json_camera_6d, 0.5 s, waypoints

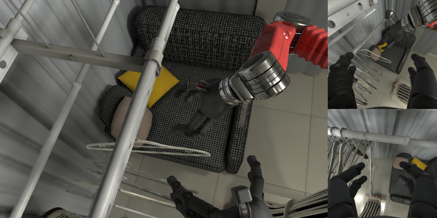R 49 10 682, -59 31 74, 7 -90 43, 78, tips 18 -47 147, 18 47 147, -18 47 147, -18 -47 147. L 90 127 479, -18 -40 90, 97 -23 9, 126, tips 18 74 147, 18 -74 147, -18 -74 147, -18 74 147. Camera 2065, -14 -43 -89
{"right": {"position": [0.049, 0.010, 0.682], "rotation": [-0.802, -0.304, -0.514, 0.068, -0.902, 0.426], "gripper": 0.078, "thumb": [0.018, -0.047, 0.147], "index": [0.018, 0.047, 0.147], "middle": [-0.018, 0.047, 0.147], "ring": [-0.018, -0.047, 0.147]}, "left": {"position": [0.090, 0.127, 0.479], "rotation": [-0.168, -0.887, -0.429, 0.969, -0.227, 0.092], "gripper": 0.126, "thumb": [0.018, 0.074, 0.147], "index": [0.018, -0.074, 0.147], "middle": [-0.018, -0.074, 0.147], "ring": [-0.018, 0.074, 0.147]}}

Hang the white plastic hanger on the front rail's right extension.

{"right": {"position": [0.042, 0.026, 0.691], "rotation": [-0.807, -0.315, -0.499, 0.095, -0.904, 0.417], "gripper": 0.079, "thumb": [0.018, -0.048, 0.147], "index": [0.018, 0.048, 0.146], "middle": [-0.018, 0.048, 0.146], "ring": [-0.018, -0.048, 0.146]}, "left": {"position": [0.091, 0.126, 0.479], "rotation": [-0.166, -0.887, -0.430, 0.970, -0.226, 0.092], "gripper": 0.126, "thumb": [0.018, 0.074, 0.147], "index": [0.018, -0.074, 0.147], "middle": [-0.018, -0.074, 0.147], "ring": [-0.018, 0.074, 0.147]}}
